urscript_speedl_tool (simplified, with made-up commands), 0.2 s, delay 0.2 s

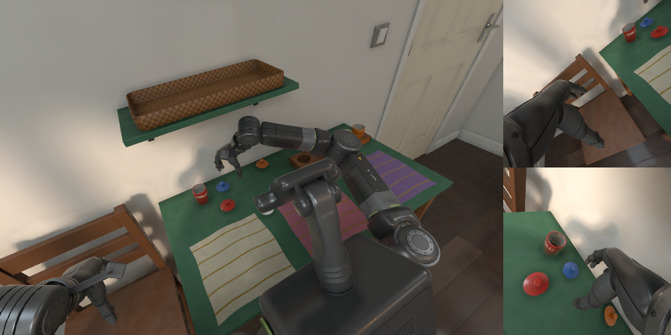R -137 559 625, 0 100 0, -82 0 57, 77, tips 15 0 125, 24 93 126, 6 93 125, -10 40 66, -21 39 59. L -357 493 189, 0 100 0, 48 0 -88, 96, tips 15 12 123, 21 -106 124, 4 -106 125, -13 -107 122, -28 -104 102. Base. Camera 1416, -7 66 75, 100 10 0

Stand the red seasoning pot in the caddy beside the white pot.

right: speedl(in_tool([0.161, 0.118, 0.013, 0.01, 0.01, -0.09]), a=5)
right: rq_move(50)
right: set_thumb([0.000, 0.000, 0.000])
right: set_index([0.000, 0.000, 0.000])
right: set_middle([0.000, 0.000, 0.000])
right: set_ring([0.000, 0.000, 0.000])
right: set_little([0.000, 0.000, 0.000])
left: speedl(in_tool([0.000, 0.000, 0.000, 0.00, 0.00, 0.00]), a=5)
left: rq_move(0)
left: set_thumb([0.000, 0.000, 0.000])
left: set_index([0.000, 0.000, 0.000])
left: set_middle([0.000, 0.000, 0.000])
left: set_ring([0.000, 0.000, 0.000])
left: set_little([0.000, 0.000, 0.000])
set_base([0.000, 0.000, 0.00])
